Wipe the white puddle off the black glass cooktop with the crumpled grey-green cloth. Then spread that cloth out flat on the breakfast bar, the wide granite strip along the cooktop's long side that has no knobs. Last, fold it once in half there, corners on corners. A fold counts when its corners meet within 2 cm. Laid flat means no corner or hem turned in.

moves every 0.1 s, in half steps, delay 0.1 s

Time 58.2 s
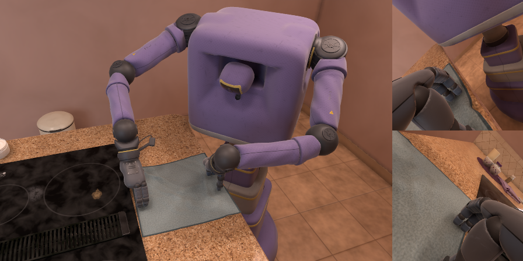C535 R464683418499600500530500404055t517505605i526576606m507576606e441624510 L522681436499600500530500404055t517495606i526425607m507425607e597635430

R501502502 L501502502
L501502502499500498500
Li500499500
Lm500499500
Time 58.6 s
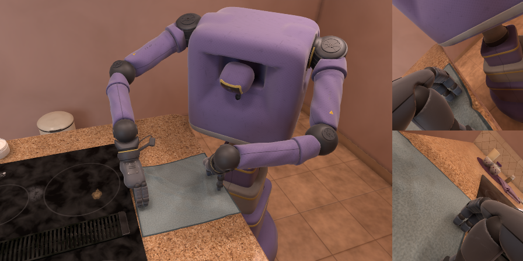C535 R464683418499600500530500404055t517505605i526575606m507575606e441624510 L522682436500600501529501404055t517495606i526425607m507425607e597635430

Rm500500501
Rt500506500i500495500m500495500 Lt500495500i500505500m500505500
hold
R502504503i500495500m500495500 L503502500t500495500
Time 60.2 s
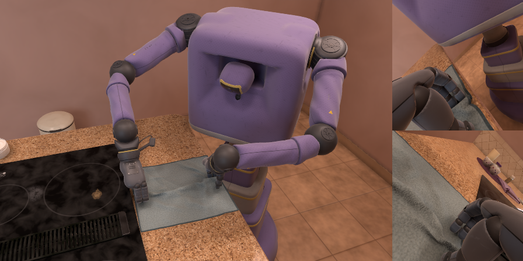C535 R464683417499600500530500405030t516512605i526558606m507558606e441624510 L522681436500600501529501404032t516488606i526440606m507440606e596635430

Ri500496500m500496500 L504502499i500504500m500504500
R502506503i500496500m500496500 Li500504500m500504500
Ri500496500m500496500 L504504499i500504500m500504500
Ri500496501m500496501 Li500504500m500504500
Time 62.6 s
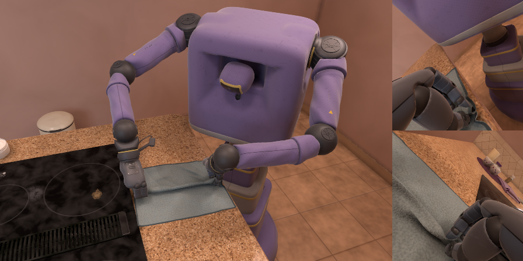C535 R464683418499600500530500404000t517526605i526538605m507538605e441624510 L522682436500600500529500404000t517474605i526462605m507462605e596635430

R504478505 L502476499
R505446504 L502444499
R508418494 L502418496
R513410488 L505410494
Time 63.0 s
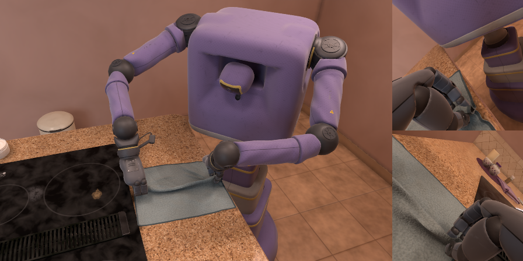C535 R464678418499600500530500405000t517526605i526538605m507538605e440622510 L522677435500600500530500404000t517474605i526462605m507462605e597633429

R516410478 L509410489
R517412473 L509412486
R518412470e516456464 L511414485
R517416475499500498500e514456468 L509416489
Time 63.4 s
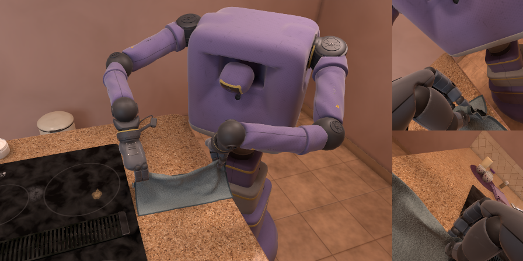C535 R467660413499600500530500404000t517526605i526538605m507538605e440615506 L523658433500600500529500404000t517473605i526462605m507462605e597625425

R509436499493500498500 L503436510497500500500
R497464527489500498500 L494464536492500499500e492478496
R487504549488498497500 L484506556489498495500
R479540563486498495500 L478542565489498495500
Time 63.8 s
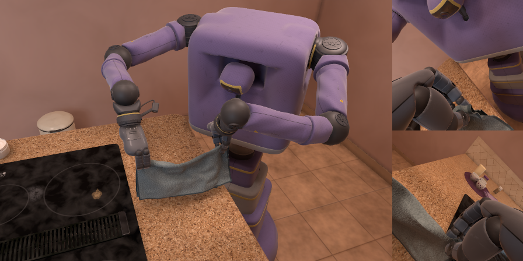C535 R469647412500600496530496405000t517526605i526538605m507538605e439609506 L524645434501600497530497405000t517473605i526462605m507462605e596619423

R478562565486498495500 L480562567489498495500
R479566563486498495500 L482564563489498498500
R480566561488498497500 L483566562490500497500
R480566561488500497500 L483566562490500497500
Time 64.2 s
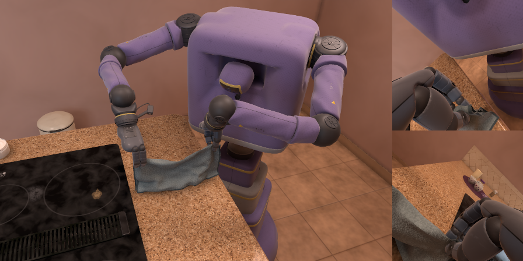C535 R464658425504599486531485406000t517526605i526538605m507538605e431616523 L519656448504599489531488406000t517473605i526462605m507462605e593624426

R480566561488500497500 L483566562490498497500
R480564561489498495500 L483562562490498497500
R481556559492498496500 L484556559
R484550556 L484550556497500500500
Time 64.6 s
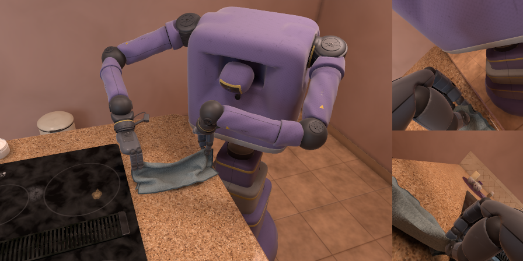C535 R459672438507597477531476408000t517526605i526538605m507538605e428622538 L515671461507598482531480407000t517473605i526462605m507462605e587631431

R489536545t502520493 L489536545498500501500
R492524533 L492522533
R497510517i500488492 L497510517
L502502506
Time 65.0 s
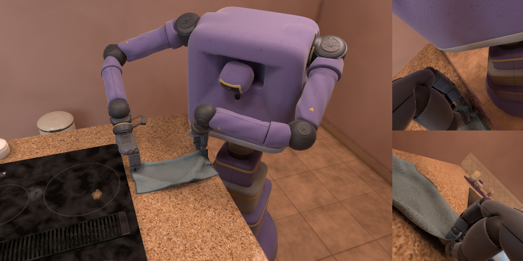C535 R456681447508597475531474408000t517526605i526538605m507538605e428623547 L512679470507598480531479407000t517473605i526462605m507462605e583636436

hold
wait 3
R503496500
R503496500498500501500
R503496500
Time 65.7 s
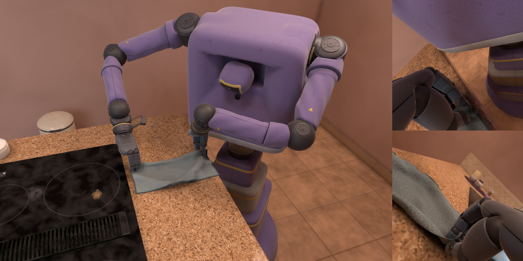C535 R456682448508597476531474408000t517526605i526538605m507538605e427623548 L512680471507598480531479407000t517473605i526462605m507462605e583636436

hold
hold
R503492500t502518494i500491494m500497498 L504494499t502482494i500509494m500503498
R503488500t501508498i500504499m500508501 L504488499t501492498i500496499m500492501
R504486502t500496500i500517501m500521502 L503486500t500505501i500483501m500480502
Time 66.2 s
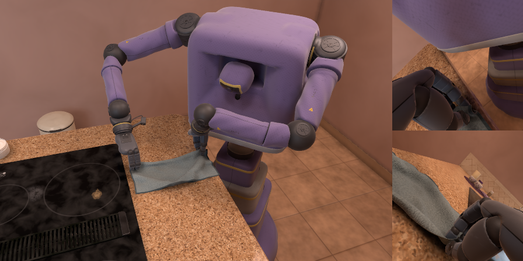C535 R456681448508597475531474409000t517527605i526538605m507538605e427623548 L512679471507598480531479407000t517473605i526461606m507461606e583636436

R504486502t500490501i500520501m500524502 L502486503t500510501i500480501m500476502
R503484500t499487501i500518500m500519500 L502486503t500513501i500481500m500481500
R503480500t500492501i500510500m500510500 L503480500t500508500
R504462499 L505464496t500503500
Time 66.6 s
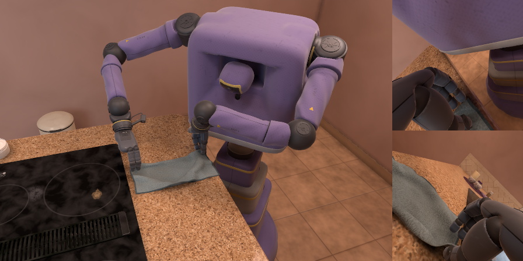C535 R456678448508597475531474409026t517519605i526560607m507560607e427622548 L512677471507598480531479407026t517481606i526439607m507439607e583635436

R506444495 L510448490i500499500m500499500e501472482
R507442490507500502500e493476483 L524444465504498502500
R511454485511500505500 L541452440508496504500
R512466479512500503500 L551462423511496505500
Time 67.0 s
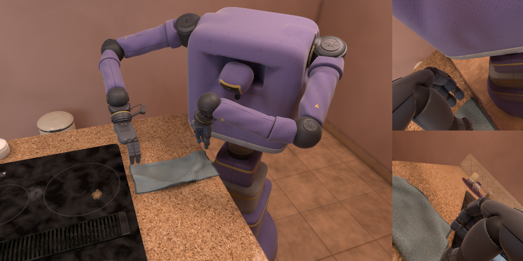C535 R456668446507597478531477408030t517517606i526563607m507563607e426618547 L515667466506598482532481407030t517483606i526437606m507437606e585631432

R510472480512500503500 L553470419510496503500
R509474481514500505500 L554474418510496503500
R510474480514500505500 L554474418510496503500
R512474479514500505500 L553474417511494505500
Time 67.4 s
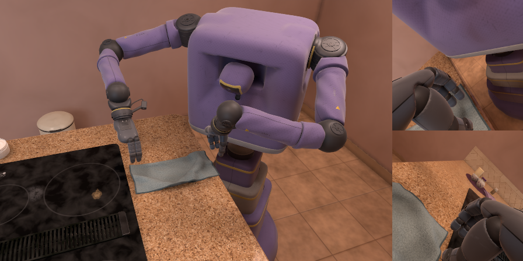C535 R458663442504599488532487406030t517517606i526563607m507563607e426616540 L526661448503599490536489407030t517483606i526437606m507437606e599629426

R510474480511500505500 L551474418511494505500
R510478480511500505500 L549476425510496503500
R510480483511500505500 L544478435507498502500
R506484488508500504500 L533484451504498502500
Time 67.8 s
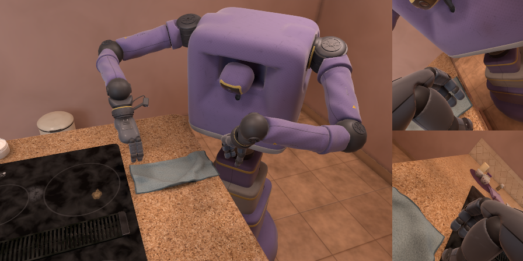C535 R460658437501600496532496405030t517517606i526563607m507563607e427614532 L536656431501600498539498408030t517483606i526437606m507437606e611626423

R505488494506500501500 L522488466504498502500
R503492498503500500500 L511492485
L505496496
hold
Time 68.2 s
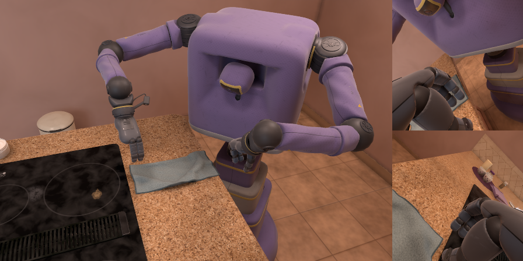C535 R460656436499600500532500405030t517517606i526563607m507563607e428613527 L540654425500600500540500408030t517483606i526437606m507437606e615625422

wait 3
R500498503 L501498504
hold
L500498503
hold
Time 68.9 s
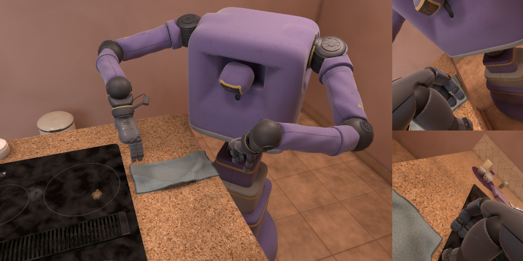C535 R460656436499600500532500405030t517517606i526563607m507563607e428613528 L540654425500600500540500408030t517483606i526437606m507437606e615625422

L501498502
L500500503501498502500
L488512504512492516500e509514506
L475526506521484532500
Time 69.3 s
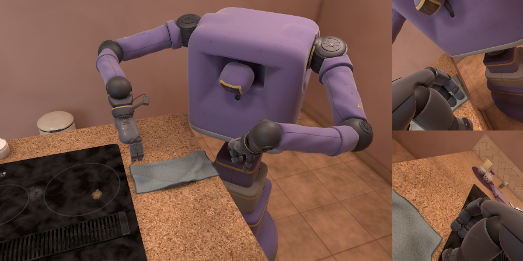C535 R460656436499600500532500405030t517517606i526563607m507563607e428613528 L539655425498600501541502409030t517483606i526437606m507437606e615625422

L469534505526480538500
L468536506528480542500
L464538509529480543500
L464538509528480542500
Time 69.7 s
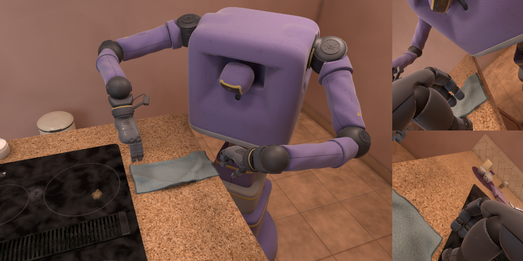C535 R460656436499600500532500405030t517517606i526563607m507563607e428613528 L531662427468593519548533419030t517483606i526437606m507437606e619635427

L464538509528480542500
L464538509528480542500
L465538510527482540500
L470532510524484537500
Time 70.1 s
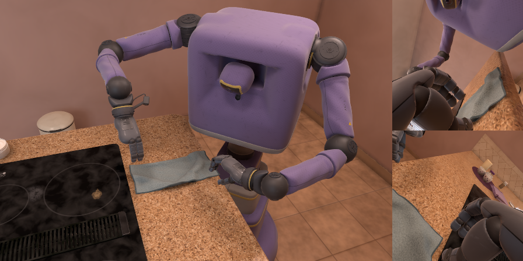C535 R460656436499600500532500405030t517517606i526563607m507563607e428613528 L522670428439573530544563436030t517483606i526437606m507437606e618649437

L481520509514488522500
hold
hold
hold
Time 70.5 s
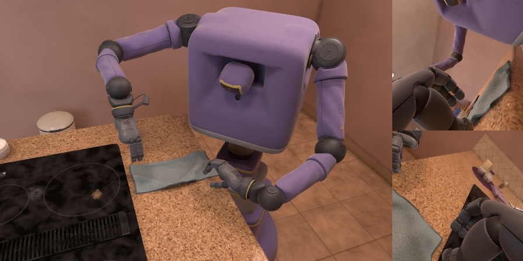C535 R460656436499600500532500405030t517517606i526563607m507563607e428613528 L518674429427561532539574445030t517483606i526437606m507437606e615656444

hold
hold
L501496502
hold
L501496502
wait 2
R500504510t500497500i500503500m500503500 L499490513493506490500t500503500i500497500m500497500
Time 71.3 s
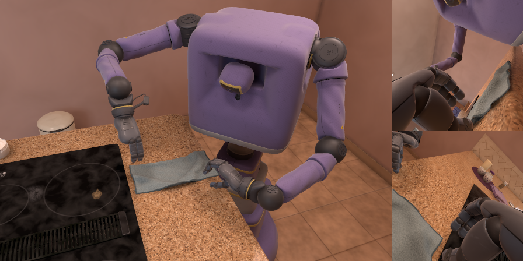C535 R460656436499600500532500405030t517517606i526563607m507563607e428613528 L518674429428561532539574445030t517483606i526437606m507437606e615656444

R499510516497500500500 L499484526483512480500e504474475
R499512518 L498480531479514475500e504466468
R497510517497500500500t500499500 L495480531479514475500
R497512517497500500500 L495480531479514475500
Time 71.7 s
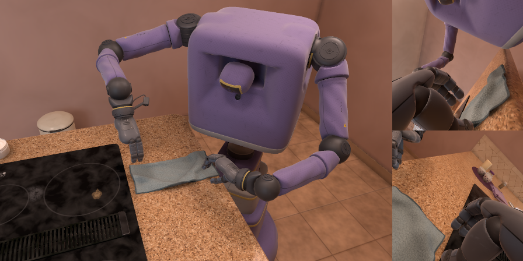C535 R459658438500600499532499405035t517515606i526565607m507565607e428613530 L518672434438572530543563436035t516485606i526434606m507434606e616652440

R497510517497500500500 L495480531479514475500
R497510517497500500500 L496482532481514474500
R499512518 L496484532481514474500
R499512518497500500500 L495486531481514477500
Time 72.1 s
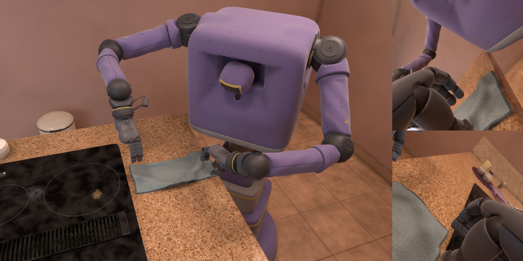C535 R458661441500600497532497405036t517514606i526566607m507566607e427614535 L517669440456587523546544423036t516485606i526434606m507434606e613645434

R496512518 L495490534481514477500
R497516520497500500500 L492496543479512475500
R498522524496500498500 L487504557479514475500
R496526528 L484516569479514475500
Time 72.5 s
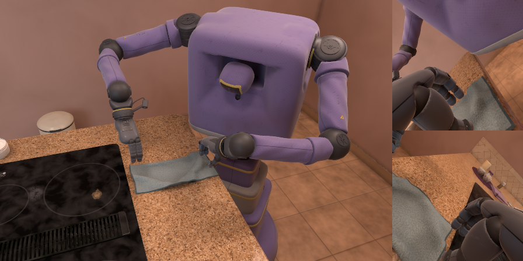C535 R458665445501600495532495405036t517514606i526566607m507566607e426615539 L516667447474596513544523413036t516485606i526434606m507434606e606639430

R497528530497500500500 L479528577479514475500
R497528527497500500500 L479532577479512475500e428486513
R498530524497500500500 L482532573482512476500
R498536521 L486530555487510482500
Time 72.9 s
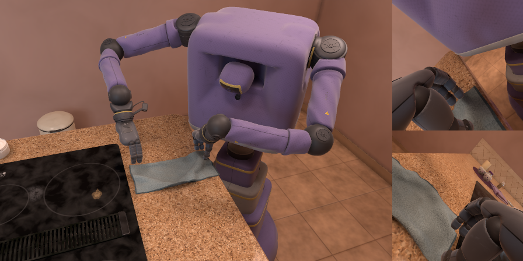C535 R456671451502600493532493406036t517514606i526566607m507566607e426617545 L512673462494600499537501407036t516486606i526434606m507434606e593636432

R499542516499500498500 L491528539492506489500
R501540509 L499522518
R502532503 L502516506
R503516500 L503508500
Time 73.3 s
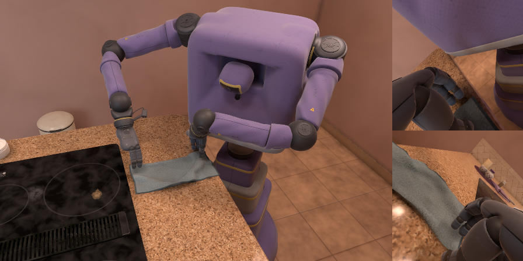C535 R456680454503600492532491406036t517514606i526566607m507566607e426620548 L510680471504600492532491406036t516486606i526434606m507434606e584636436

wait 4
Rt500501500
hold
L504498499
hold
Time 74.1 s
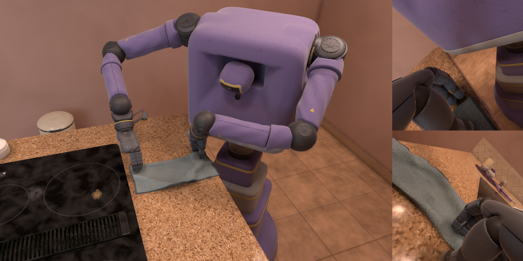C535 R456682454502600492532492406036t517514606i526566607m507566607e427620547 L510681471503600492532491406036t516486606i526434606m507434606e584637436

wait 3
L503502500
hold
L502502499
hold
hold
R504502499t500505500i500494500m500494500 L503502498t500494500i500504500m500504500
R505502496 L504502495
